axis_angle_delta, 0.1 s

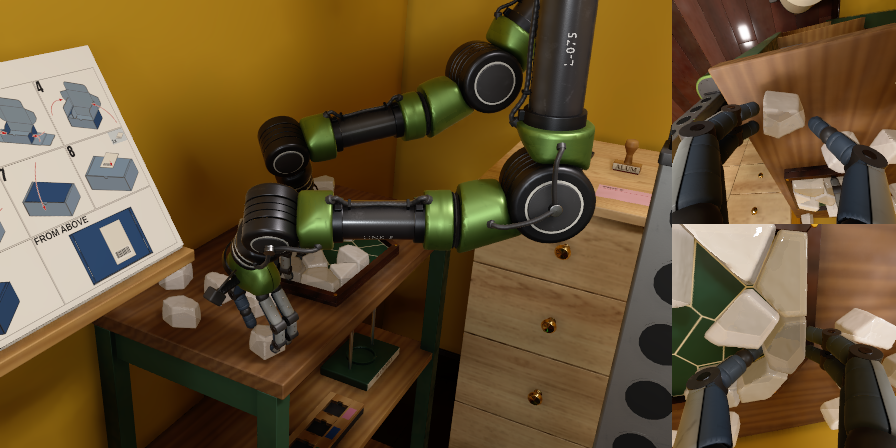R 489 102 32, -1 16 -99, -9 98 16, 42, tips 0 -30 145, 12 30 146, -12 29 147. L 410 298 34, -6 -20 -98, 96 -28 0, 54, tips 0 36 145, 12 -35 146, -12 -35 146. Base. Camera -119 1072 641, 43 -80 -42, -87 -49 4

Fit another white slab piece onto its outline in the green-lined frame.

right position: 0.1 -0.1 0.0; gripper: 2.8; thumb: 0.0 0.7 -0.1; index: 0.0 -0.6 -0.1; middle: 0.0 -0.6 -0.1
left position: 0.0 0.0 0.0; gripper: 5.3; thumb: 0.0 -0.2 0.0; index: 0.0 0.2 0.0; middle: 0.0 0.2 0.0
base: 0.0 0.0 0.0
